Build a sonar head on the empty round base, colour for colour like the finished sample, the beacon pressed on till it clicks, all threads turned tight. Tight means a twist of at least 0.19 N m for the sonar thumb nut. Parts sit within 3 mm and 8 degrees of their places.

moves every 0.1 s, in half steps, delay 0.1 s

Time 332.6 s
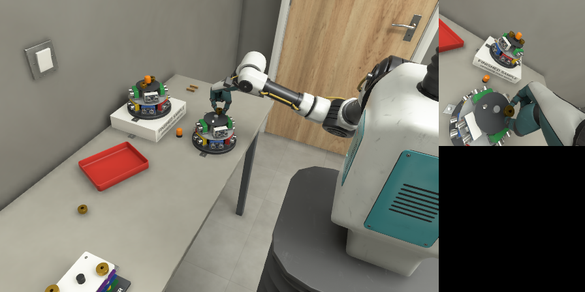C539 R511653494501600498427502568009t513530624i516564625m506545564r490543557l478542551e599625445

R499498496501570498500
R499498496501548498500
R499496496500522498500
Rt504512497
hold
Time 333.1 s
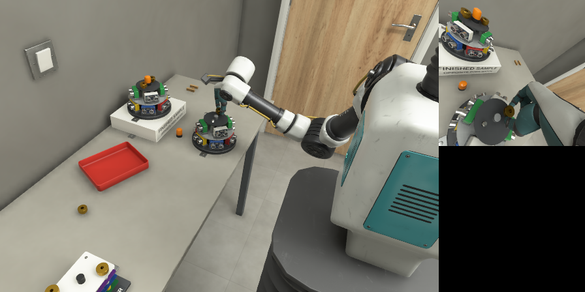C539 R511652493500600498470502595009t513530624i516564625m506545563r490543556l478542551e584634434

hold
R499496496500498500500t503508498i501492498
R500498498500488500500t501502500i500498500
R500496500502450500500t500499500i500501500
R500496502504410501500t500497500i500503500
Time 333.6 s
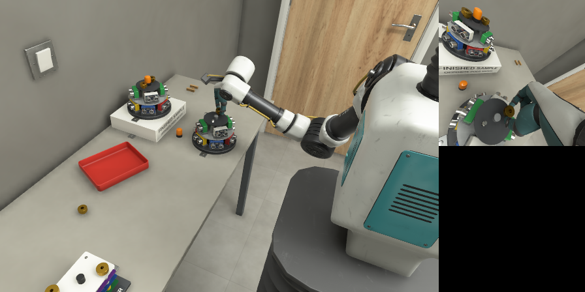C539 R511653493500600498467502594010t513530624i515564626m506545563r490543556l478542551e585634434

R503496503502392501500t499497500i500504500
R503494503500390502500
R498494500500398502500t501498500m500499504r500498503l501498502
R496494499500410502500m500499506r500497504l500499503
R494496499498414500500m500500506r500498506l501498506
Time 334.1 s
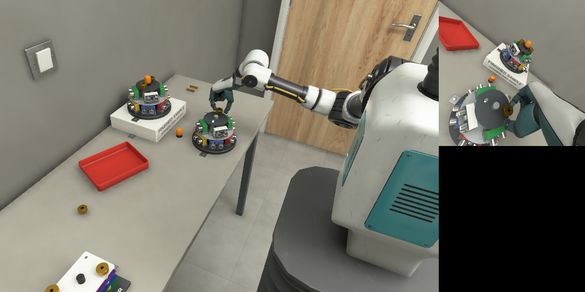C539 R511652494501600500407501536016t513526624i515569626m506545564r490542557l478541552e605617451

R494496499498414500500m500500502
R494496499499414502500m500498504l500500503
R495496497500412502500m500499504r500500502l500500502
R497496495500404500500t501499500m500500505r500500502l500500502
R496496493500408500500m500500502r500500502
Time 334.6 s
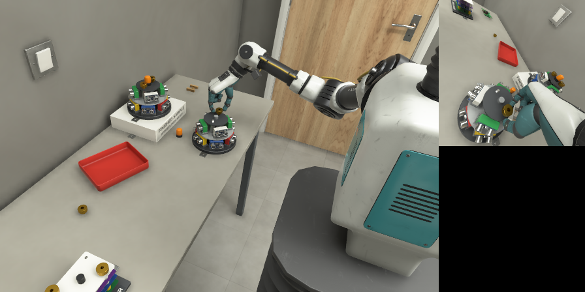C539 R510652495500600500408500461016t514525624i515569626m506542571r490540563l478540558e591613455

R496494493500440500500m500501502r500500502
hold
hold
hold
hold
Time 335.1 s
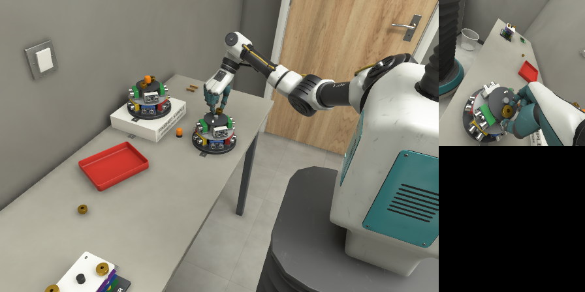C539 R509652494500600500433500426017t515524624i515569626m506543574r490540566l478540559e574611455

hold
R499496496500502500500t500505500i500494500
R499496496500504500500
R501496498500506500500t500505500i500493500
R503496497500506502500t500504500i500495500
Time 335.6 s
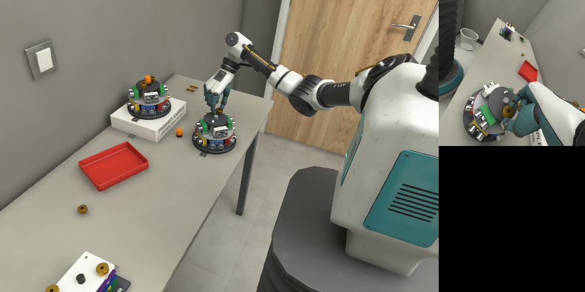C539 R509652494500600500432500427012t515528624i515565626m506544575r490540566l478540559e574611455

R503496497500506500500t500503499i500495498m500500499
R503496497500512500500t501508498i502491497m500500497r500500497l501500498
R504498501502544500500t501508497i502489496
R507498502502578500500t502511497i502488496m500500497r500500497l501500497
R508496498500594500500t502511497i502487496m500500497r500500497
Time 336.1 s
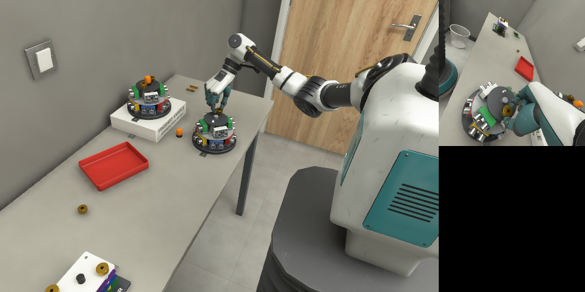C539 R509652495500600500421500438007t515530624i516562625m506544572r490540564l479540558e581612455

R509496496500592502500t502512496i502486495m500500497r500500497l500500498
R507496496500588502500t503513496i503484494m500500497r500500497l500500498
R505496495500586502500m500500497r500500497l500500498
R504494493500586500500m500500497l500501498
R504496491500592500500m500500497r500501498l500501498
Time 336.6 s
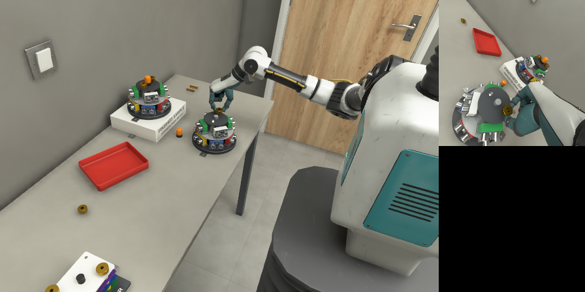C539 R511653495500600500402500521006t514532623i517561625m507544567r490540559l479540554e605615452

R504496491500600500500
R504494491500606500500t505512496m500500497r500501498l500501498
R504494491502610500500
R502496489502612500500
R499496488502614500500m500501499r499502499
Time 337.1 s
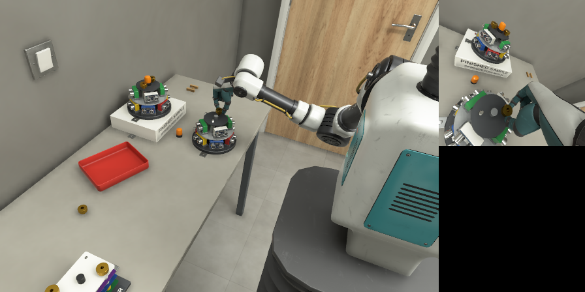C539 R512653494500600499448500585006t514532623i517561625m507544563r491541557l478541551e593630439

R497494488500590500500
R498494492500546498500
R497494495500514498500
Rt505513497i501484495
hold
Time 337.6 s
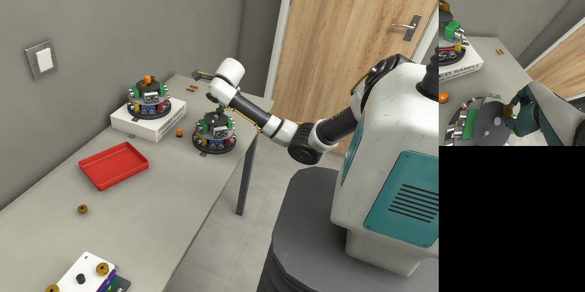C539 R512653493500600500506500600006t514532623i517561625m507545562r490543556l478542551e574636428

Rt504510497i501488496
R497496497500496500500t501503499i501496499
R498496499500486500500t499499500i501501500
R498496500500450500500t499497500i501503500
R499496502500412500500t500496500i501503500
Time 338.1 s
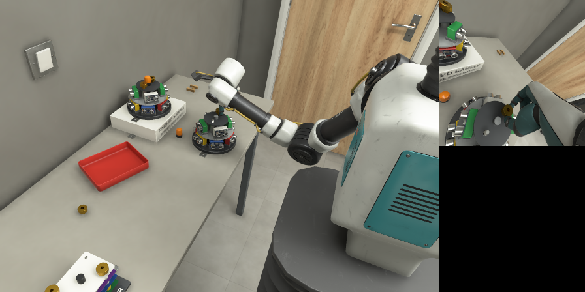C539 R512652493500600500502500600008t514531624i515563626m507545562r490543556l478542551e574636429

R499496502500392502500
R499496502500388502500
R496496501498390500500i500502500m500499503r500499502l500499501
R496494499498394500500t501498501i499502500m500498507r500499504l500499503
R494494499499402502500i499502500m500498507
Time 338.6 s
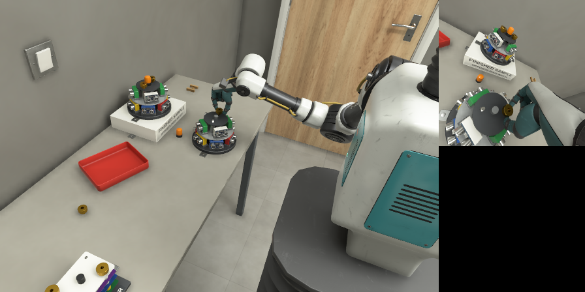C539 R512653494501600500424501565013t514527624i516566626m507545563r490542556l478541551e600624445

R494494499500408502500m500500506r500499506l501499505
R494496501500414502500m500501505l501499504
R496496501498416500500r500499505l500500503
R496496499498414500500l500500502
R495496497500408500500m499500501
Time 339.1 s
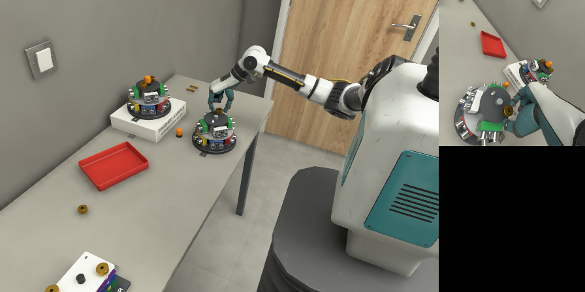C539 R510653495501600500401501489016t515525625i516568626m507544573r490541564l478540557e599613455

R495496495500402502500r500500501
R494494493500412502500m500500501l501500501
R498494492500450500500
R501496494500482498500
hold
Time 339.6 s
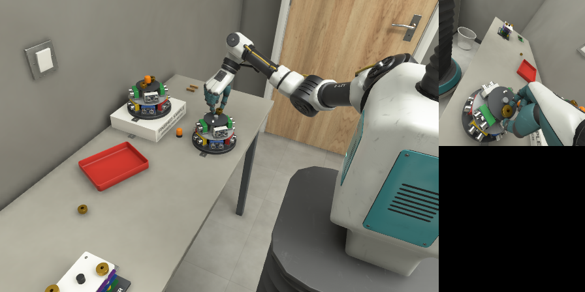C539 R509652494499600500432499427016t515525625i516568626m506544574r490540566l479540559e575611455

hold
hold
R501496498
Rt501506500i500494500
R501496498502504500500
R501496498502506500500t500506500i500494500
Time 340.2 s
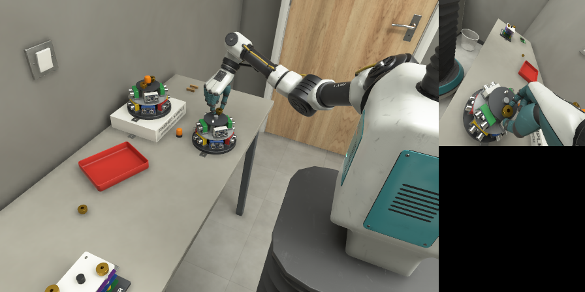C539 R509652494500600499433500426014t515527625i516567626m506544574r490540566l479540559e574611454

R501496498500506502500t500501499i500498499
R501496498500506502500t500506498i500493498m500500499r500500499l500500499
R503496497500506500500t501508498i501492498m500500497r500500497l500500497
R503496497500520500500i501492498
R504496499500556500500t501508498i501492498m500500497r500500497l501500498
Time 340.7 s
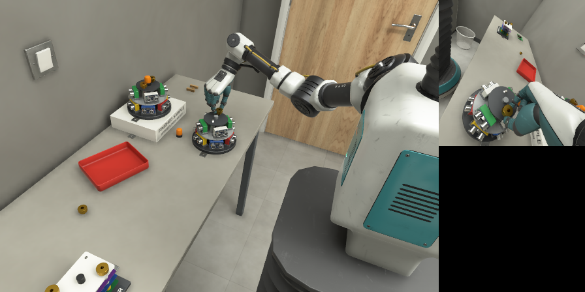C539 R509652494500600500429500429008t515531624i515562625m507544573r490540565l479540558e576611455

R506496501502584500500t501509498i501492498m500500497r500500497l501501498
R508496498500592500500t502510497i502490497m500500497l501501498
R507496496500590502500t502511497i502488496m500500497r500500497l500500498
R505496495500586502500t503513496i502485495m500500497l500500498
R505496495500586502500t504514496i503483494m500500497r500501497l500500498
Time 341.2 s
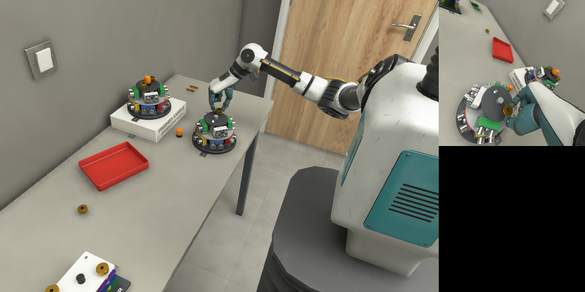C539 R510652495501600500401501487006t514533624i516562626m507544568r490540561l479540554e599613455

R504496493500588500500t504515495i503483494m500500497l500501498
R504496493500594500500m500500497r500501498
R504496491500602500500r500501498l500501499
R504496491500608500500m500501498l500501499
R502496491502612500500
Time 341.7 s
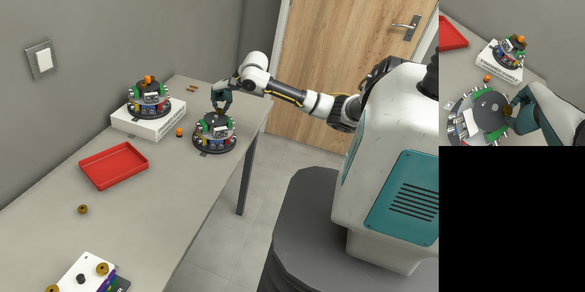C539 R512653495500600499423501563005t514533624i516562625m507544564r490541557l478541552e602623446

R500496492502612500500r499501499
R500496490501612498500
R498496490500576498500
R496496493500534498500
hold
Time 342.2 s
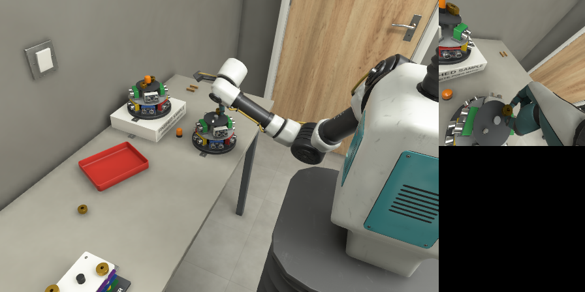C539 R512653493500600500502500600006t513533624i515562625m507545563r490542556l478542551e575636429

Rt506515495r500501500
hold
R497494497t503509498i501490497
R497496497500496500500t499502500i500498500r500499500
R498496499500478500500t499498500i500502500
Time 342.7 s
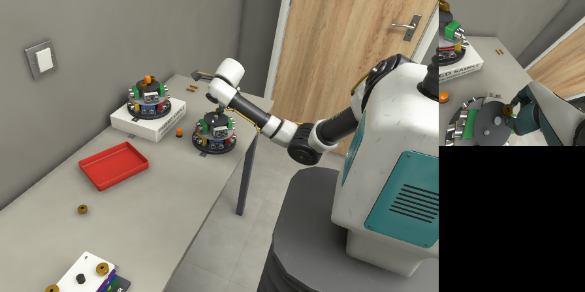C539 R512653493500600500505500600006t514533624i515562625m507545563r490543556l478542551e573636428

R498496500500438500500t499497500i500503500
R499496502500404500500t500494500i500505500m500500502r500500501l500499501
R499496504500388500500t501494500i500505500r500500503l500500503
R499496502500386500500t502495500m500498507r500499504l500499504
R496496501499388502500t502498500i500501499m500498508r500498507l501498506
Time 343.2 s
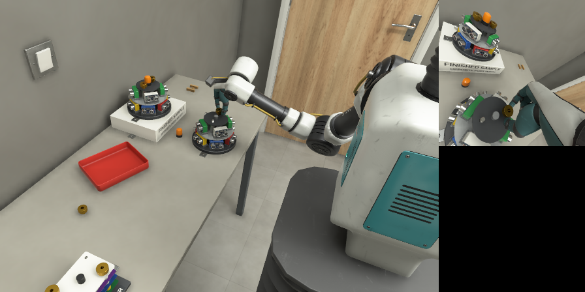C539 R512653494501600500450500586015t513526624i515568626m507545564r490542557l478542552e592631438

R496494499499396502500t501500500m499499507r500499505
R496494499500406502500i500499500m499500505r500499505l500500502
R494496499500412502500m500500502r500500502l500500502
R494496501498414500500m500501502r500500502
R496496501498414500500
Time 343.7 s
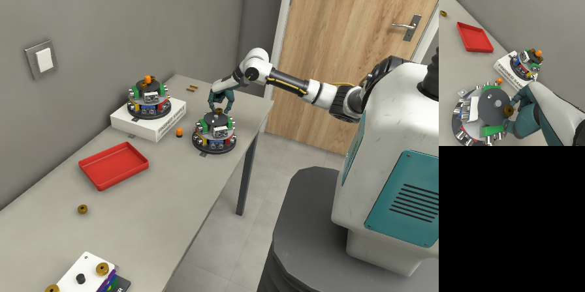C539 R511653494501600501401500515017t515525624i515569625m506543573r490540565l478540558e604614453

R496496499500412500500l501499501
R495496497500406500500
R494496493500402500500
R494496491500422502500
R498496492500460500500
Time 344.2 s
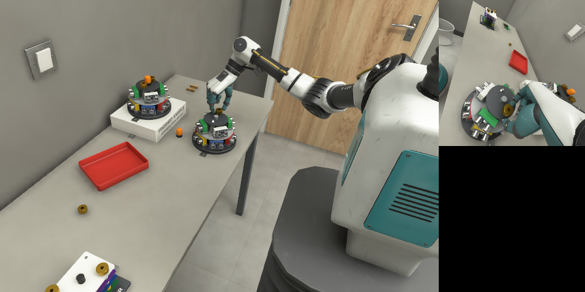C539 R510653495500600500421500439017t515525624i515569625m506544574r490540566l479539560e581612455

hold
hold
R503496497500500500500
hold
hold
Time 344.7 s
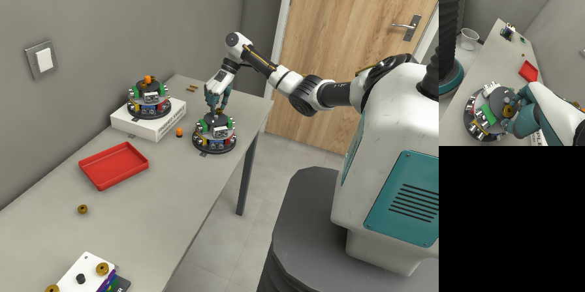C539 R510653494500600500433500426017t515525624i515569625m506544574r490540566l479539560e574611455

R500496498502502500500t500506500i500495500
R501494498502504500500t500509500
R503494497500506500500t500504500i500494500
R503496497500506500500t500499500i500494500
R501498498500506500500t500503499i500496499l500500499
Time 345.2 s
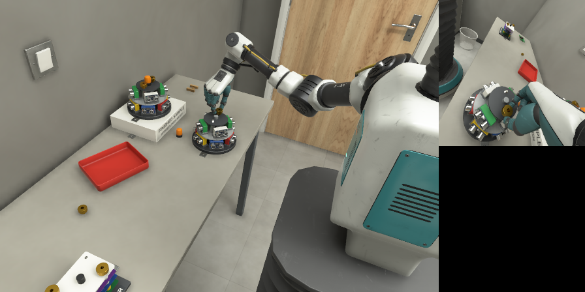C539 R509652494500600500431500427009t515530624i515564626m506544574r490540566l479539560e575611455

R501496498500512500500t501508498i501492497m500500497r500500497l500500498
R504496501500544500500i501493497l501500497
R506498501502580500500t501508498i501493498m500500497r500500497
R508496500502594500500t501509498i501492498m500500497r500500497l501501497
R507496496500590502500t501509498i501490497m500500497r500500497
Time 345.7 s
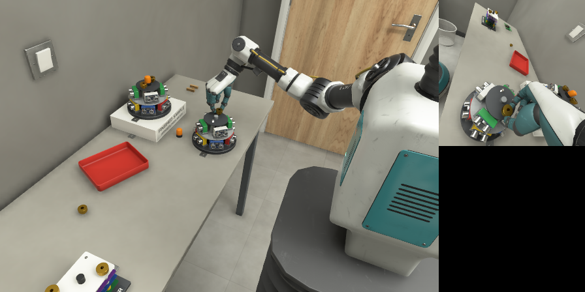C539 R509653495501600500412501452007t515532624i515562625m506544572r490540563l479539557e587613455

R505496497500588502500t502511497i502487496m500500497r500500497l500500498
R505496495500588502500t503512496i503485495m500500497r500500497l500500498
R505496495500588502500t503514496i503483495m500500497l500500498
R504496493500592502500i503483494m500500497r500501497l500501498
R504496493500600500500m500500497l500501498
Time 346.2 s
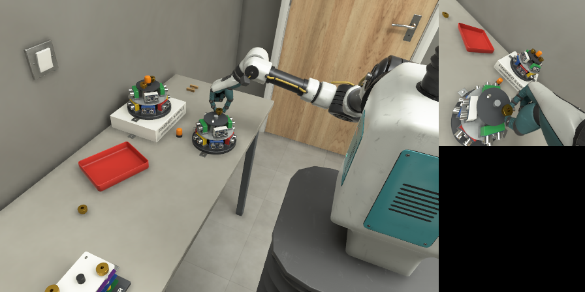C539 R511653495500600500404500528006t514533624i516562625m506544567r490540559l479540553e605615453

R502496491500606500500t504514495m500500497
R502496491502612500500
R502496491502612500500m500501499r500501499l500501499
R500496490500614498500
R498496490500590498500
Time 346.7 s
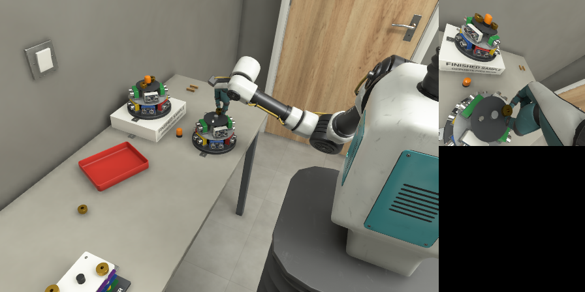C539 R512653494499600500465500594006t514532624i516561625m506545563r490541557l478541551e588633435

R498496492501548498500i502485495r499502499
hold
hold
Rt505515496
Rt504511497i501488496
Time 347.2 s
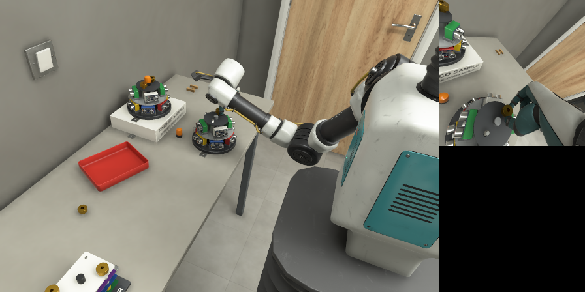C539 R512653493500600500506500600006t514533623i516562625m507545563r490543556l478542551e574636428

R497496497500496500500t501504499i500496499
R497496497500486500500t499499500i500501500
R498496500500450500500t500497500i501503500
R499496502500412500500t500495500i501504500
R499496504500392500500
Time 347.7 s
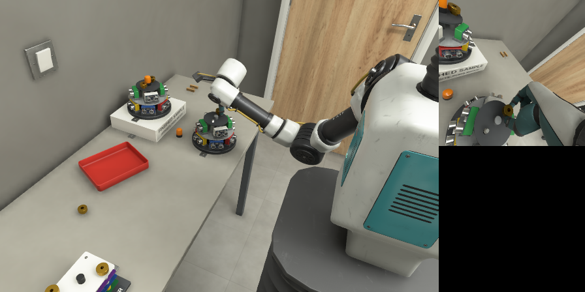C539 R512653493500600500490500600010t513530624i516565625m507545563r490543556l478542551e578636430

R499496502500388500500
R498496500498390500500m500500501r500499501l500500501
R496496499498394500500t501499500i499501500m500499505r500498504l500499504
R496494499499402502500m500500506l500499503
R494494499499410502500t501498501i499501500m500500506r500499506l501498505
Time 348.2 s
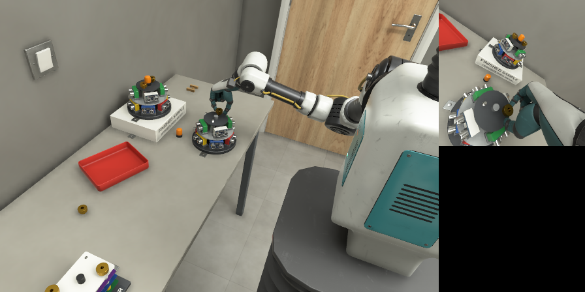C539 R511653494501600500413501549015t514527624i516567625m507545565r490542557l478541552e603620449

R494494501499414502500l500500503
R496496501500414500500r500500504l500500503
R496496499500414500500m500500502
R495496495500410500500r500500502l501500501
R495496495500402502500m500500502l501500501
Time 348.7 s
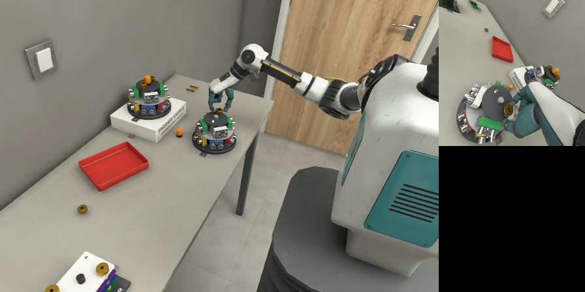C539 R510653495501600500404501474017t514525625i515568625m507545571r490541564l478540557e595613455

R494496493500412502500
R496496493500450500500m500500501r500499501
R501496496500482498500m500499501l500499501
hold
Rm500499501
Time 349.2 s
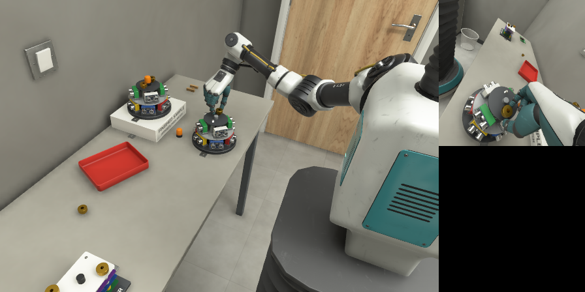C539 R509653494500600500433500426017t514525625i515568625m507544573r490540566l478540559e574611454

hold
hold
R501496496500502500500t501506500i500495500
R501496496500506500500
Rt500506500i500495500
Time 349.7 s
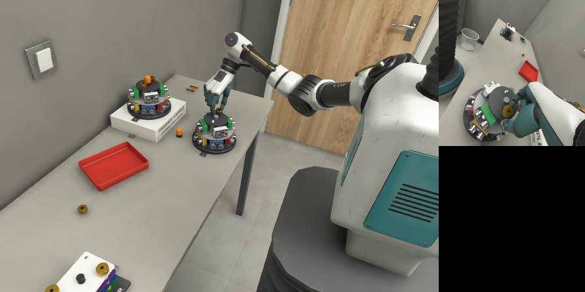C539 R509653494500600500433500426015t515526625i515568626m507543574r490540566l478539559e574611454

R501496498500506502500t500501500i500495500
R501496498500506500500t500505499i500496499l501500500
R503496497502512500500t501509497i501492497m500500497r500500497l501500498
R504496499502544500500i501493497
R506496501500580500500t501509498i501492498m500500497r500500497l501500497
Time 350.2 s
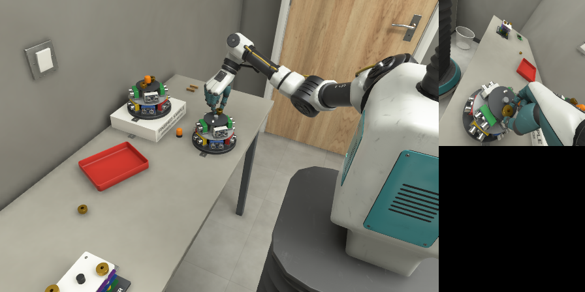C539 R509653494500600500428500431007t515531625i515562625m507543573r490540565l479539559e577612455

R508496500500594500500t501510498i501491498m500500497r500500497
R508496498500592502500t502511497i502489497m500500497r500500497l501501498
R505496497500588502500t502512497i502486496m500500497r500500497l500500498
R503496495500586502500t503513496i503484495m500500497r500500497l500500498
R503496495500586500500t503515495i503482494m500500497l500500498
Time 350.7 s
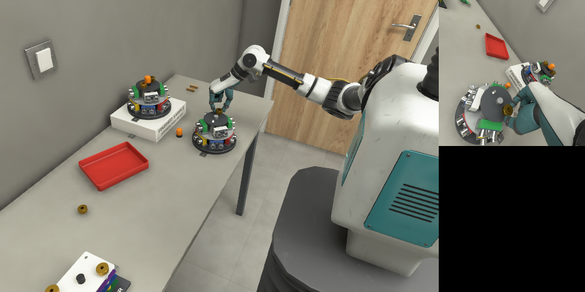C539 R511653495500600500400500505006t514533624i515563625m507544568r490540560l479540554e604614454

R504496493500592500500t503516495m500500497r500501498l500501498
R504496493502600500500t504516495m500500497r500501498l500501498
R502496493502606500500m500501498
R502496491502610500500
R502496491500612500500m499501499r500501499l500501499
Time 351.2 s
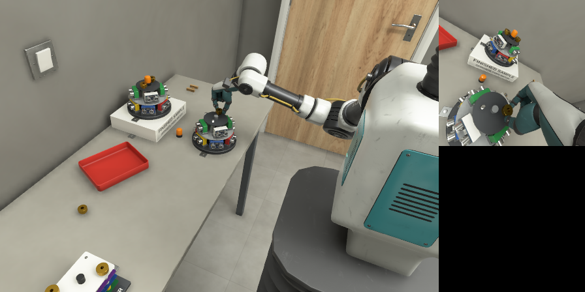C539 R512653494500600500432500573005t514533624i516562625m507544564r490540557l478541552e599626443

R500496492500614500500
R498496490501592498500
R498496492501546498500r499502499
hold
hold
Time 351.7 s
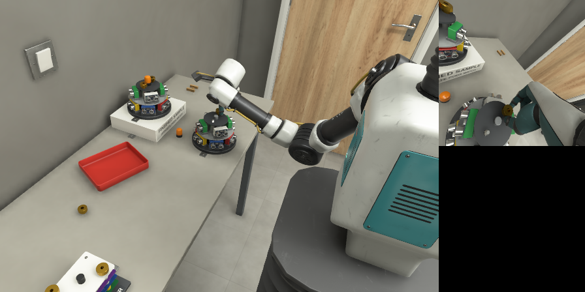C539 R512653493500600500505500600006t514533624i515562625m506545563r490542556l478542551e574636428

hold
R497496497500498498500t502508498i501491498
R497496497500488498500t499500500i500499500
R498496500500452500500t500498500i500502500
R499496504500412500500t500496500i500503500
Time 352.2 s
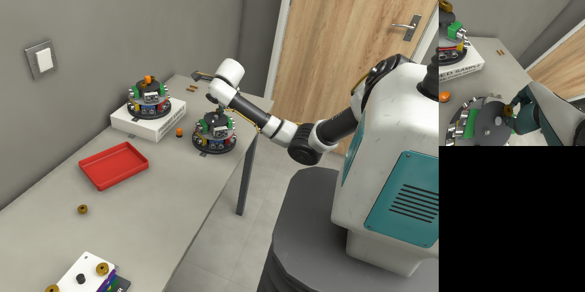C539 R512653493500600500498500600008t513531624i515564626m506545563r490543556l478542551e578636430

R501496504500390500500t501493499i500506499m500500502r500499502l500499501
R499496502500386500500t501494499m500497504r501497503l501497503
R498496500498390500500t501496500i500503500m500500505r500498506l501498505
R496496499499394502500t501499500m500500506r500499504
R494494499499402502500i500499500m500500506l500500502
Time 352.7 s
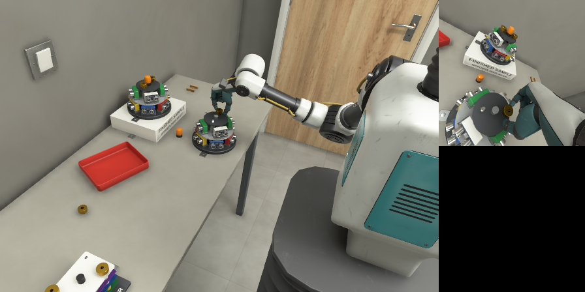C539 R512653494501600500424501565018t514524624i515570625m506543567r490540559l479539554e600624445

R494494499500410502500t500501500m500500505r500500502l500500502
R494494501500412502500m500500503r500500502
R496496501498414500500m500500502r500500502
R496496499498414500500r500500502l501500502
R495496497500410500500r500500502
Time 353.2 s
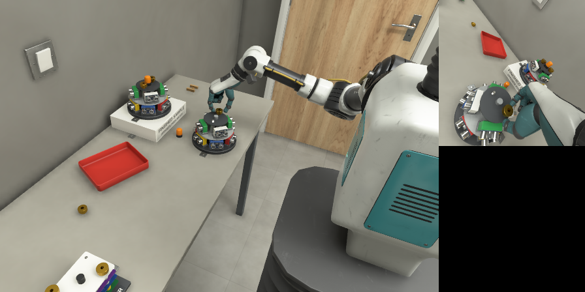C539 R510653495501600500401501489017t515524624i515569625m506543573r490540563l478539557e599613455

R495496495500404500500r500500502
R496496493500412500500l500500501
R496496493500448500500
R501496496
R505496497500498500500
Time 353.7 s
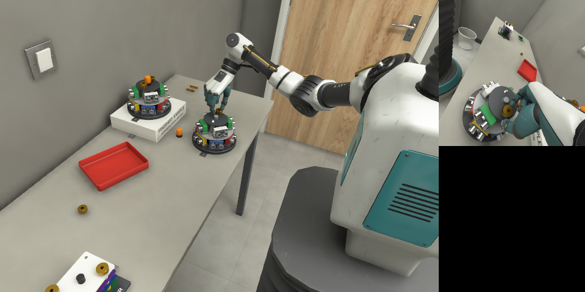C539 R509653494500600500432500427017t515524624i515569625m506543574r490540566l479539559e574611454

hold
R501496498
Rt500502500i500497500
R499496496502502500500t500503500i500496500
R501496498502504500500t501506499i501494499r500500499l500500499
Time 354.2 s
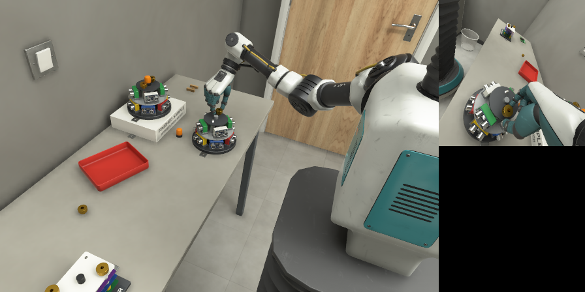C539 R509653494500600499433500426016t515525624i515569625m506543574r490540566l478539559e574611454

R503496497500506500500t500504500i500495500r500500501l501500500
R503496497500506500500
R501496498500506500500t500498500i499501500r500500501
R501496498500508500500t501503499i501496498r500500499
R504498499500536500500t501505499i501494498m500500497r500500497l500500497
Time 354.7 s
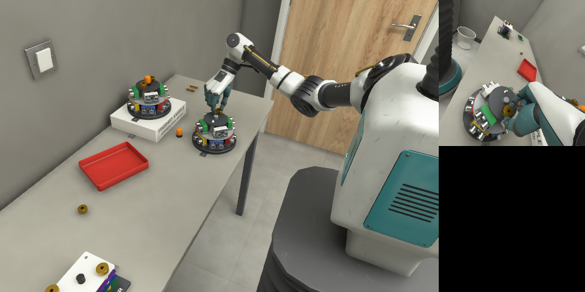C539 R509653494500600500430500429010t515529624i515564625m506543574r490540566l479539559e576611455

R506498501502574500500t501506499i501493499
R508496500502592500500t500507499i500494499m500500497r500500497
R508496498500592502500t501507499i501491498m500500497r500500497l501501497
R505496497500588502500t502509498i502488496m500500497r500500497
R505496495500586502500t502510497i502486495m500500497r500500497l501501498
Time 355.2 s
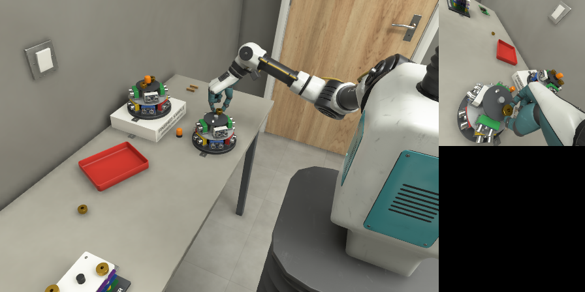C539 R510653495501600500402501479007t514532624i515563625m506543570r490540562l479539556e597613455

R505498495500586502500t502512496i502485495m500500497r500500497l500500498
R504498493500590500500i502485495m500500497l500500498
R504496493500598500500m500500497r500501497l500500498
R504496493500606500500t503512496m500500497l500501499
R502496493502612500500m500501498l500501499
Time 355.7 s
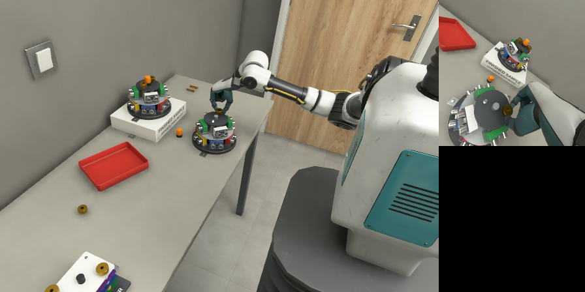C539 R511653495500600499417501555006t514532623i515562625m506543565r490540558l479540552e603621448

R502496491502614500500
R500496490502614500500m500501499r499501499l500501499
R500496490501596498500
R498496492500556498500
Rr500502499
